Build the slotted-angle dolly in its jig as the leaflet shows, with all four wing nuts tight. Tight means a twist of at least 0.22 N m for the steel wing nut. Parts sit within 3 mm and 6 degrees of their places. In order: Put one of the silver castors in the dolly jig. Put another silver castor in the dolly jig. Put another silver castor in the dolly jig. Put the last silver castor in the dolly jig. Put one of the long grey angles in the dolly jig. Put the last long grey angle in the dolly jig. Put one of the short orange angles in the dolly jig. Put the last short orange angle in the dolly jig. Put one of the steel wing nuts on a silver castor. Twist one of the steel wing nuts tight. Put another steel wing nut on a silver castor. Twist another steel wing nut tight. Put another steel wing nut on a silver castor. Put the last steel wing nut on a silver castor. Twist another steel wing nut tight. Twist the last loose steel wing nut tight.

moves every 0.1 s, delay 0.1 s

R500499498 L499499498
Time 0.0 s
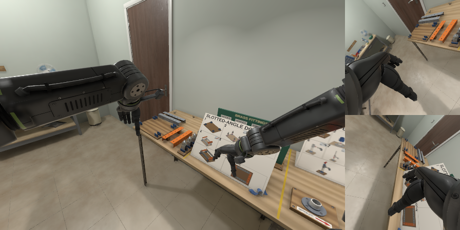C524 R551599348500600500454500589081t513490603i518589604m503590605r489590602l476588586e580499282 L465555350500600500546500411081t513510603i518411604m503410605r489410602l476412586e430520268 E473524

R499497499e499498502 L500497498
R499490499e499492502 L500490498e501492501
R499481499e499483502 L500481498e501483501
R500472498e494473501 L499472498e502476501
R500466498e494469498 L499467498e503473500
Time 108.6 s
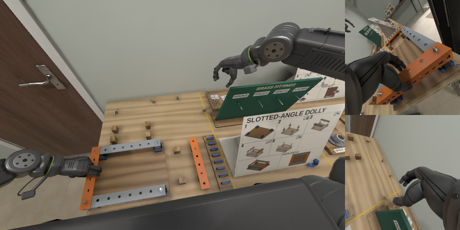C554 R547582350500600500437500578040t512513604i520566606m505566605r492534555l482532550e616535280 L418637277507600501401507484041t513489605i520435605m506435605r491464547l482465543e369553219 E491554

L500498500t500501500i500497500m500497500r500503504l500501503
L501487500t500503500i500495500m500495500r500502504l500500502
L503476500r500500503l501500501
L515471503
L530473508500501501500r500500502l500500501
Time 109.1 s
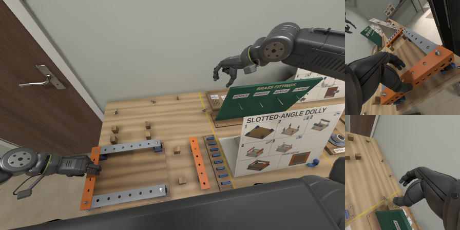C554 R547582350500600500437500578040t512513604i520566606m505566605r492534555l482532550e616535280 L419632277507600501401507484048t512491605i520430605m506430605r491466553l482467547e370553217 E491554

L547482514l500500501
L558491519499500502500l500500501
L566497520499500502500r500500501l500500501
L569499520500500502500l500500501e506508573
L571499517501500502500l500500502e513509577
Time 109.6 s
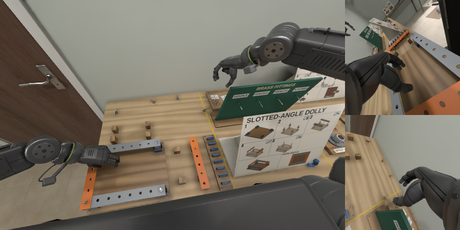C554 R547582350500600500437500578040t512513604i520566606m505566605r492534555l482532550e616535280 L440626284504600500401503485049t513492605i520430605m506430605r492466555l482467549e369552231 E491554

L572499515
L573498512501500501500
L573499509500500501500
L573499507500500502500
L573499505500500502500
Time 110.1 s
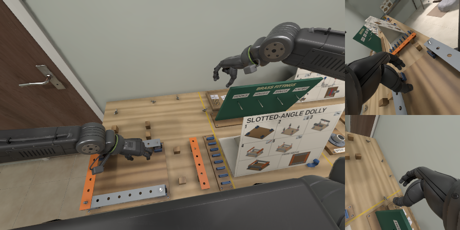C554 R547582349500600500437500578040t512513604i520566606m505566605r492534555l482532550e616535280 L469626290500600499401500485049t513492605i520430605m506430605r492466556l482467550e378557264 E491554

L573499503501500502500
L573499503501499502500e562522554
L573499502e568518548
L572500502500500502500
L570501502500500502500
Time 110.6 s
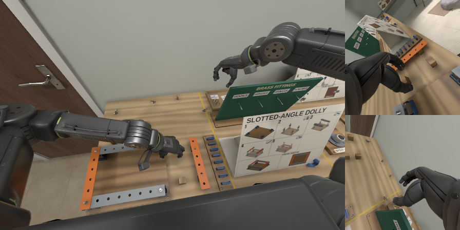C554 R547582349500600500437500578040t512513604i520566606m505566605r492534555l482532550e616535280 L500626292496600499401496485049t513492605i520430605m506430605r492466556l482467550e402566289 E491554

L566503501500500502500
L555510501
L543519501
L529529500501500500500
L518536500
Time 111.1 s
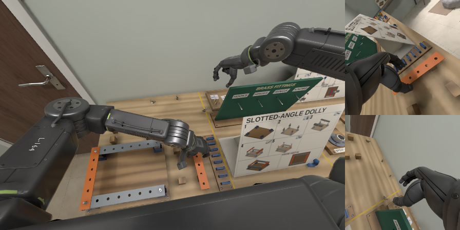C554 R547582349500600500437500578040t512513604i520566606m505566605r492534555l482532550e616535280 L524630293493600498401493485049t513492605i520430605m506430605r492466556l482467550e429572299 E491554

L510535500
L505531500
L502520500
hold
hold
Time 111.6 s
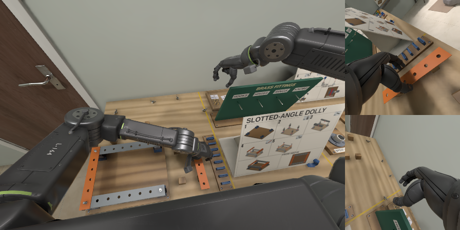C554 R547582349500600500437500578040t512513604i520566606m505566605r492534555l482532550e616535280 L528643293493600499401493485049t513492605i520430605m506430605r492466556l482467550e435580297 E491554

hold
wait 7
L498499499
hold
hold
hold
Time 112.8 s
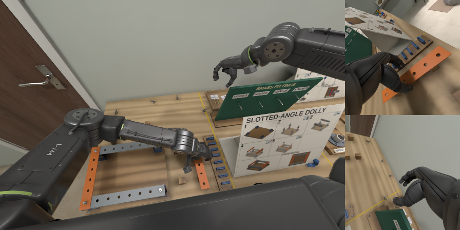C554 R547582349500600500437500578040t512513604i520566606m505566605r492534555l482532550e616535280 L528643293493600499401493485049t513492605i520430605m506430605r492466556l482467550e435581297 E491554

L499505499
L498510498
L498513498e501503499
L498511499t500498500i500503500m500503500e502502499
L499508499t500497500i500502500m500502500
Lt500492500i499504500m500504500r500500498l501500498
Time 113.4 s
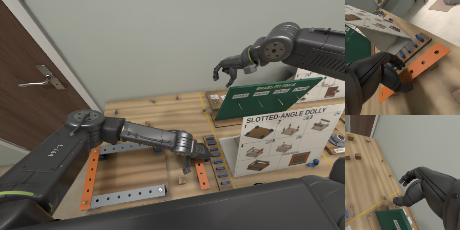C554 R547582349500600500437500578040t512513604i520566606m505566605r492534555l482532550e616535280 L528647293493600499401493485049t513492605i520430605m506430605r492466556l482467550e435582296 E491554

L499502499t500500499i500501500m500501500r500501500l501500500
Lt500500499r500500501
Lt500499500i500503500m500503500r500500501l500500501
Lt500491500i500508500m500508500
Lt500488501i500512500m500512500
